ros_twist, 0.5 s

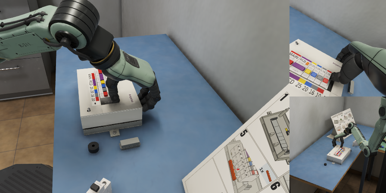R 222 -483 68, 8 16 -98, 69 -72 -6, 46, tips 21 22 149, 27 87 150, 5 88 150, -16 87 145. Base. Camera -196 -732 451, 71 35 -61, 46 -89 3

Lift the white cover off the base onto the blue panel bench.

twist: {linear: {x: 0.000, y: 0.000, z: 0.019}, angular: {x: 0.00, y: 0.00, z: 0.00}}
gripper: {position: 0.031}
thumb: {thumb_x: 0.000, thumb_y: 0.000, thumb_z: 0.000}
index: {index_x: 0.000, index_y: 0.000, index_z: 0.000}
middle: {middle_x: 0.000, middle_y: 0.000, middle_z: 0.000}
ring: {ring_x: 0.000, ring_y: 0.000, ring_z: 0.000}
cmd_vel: {linear: {x: 0.000, y: 0.000}, angular: {z: 0.000}}
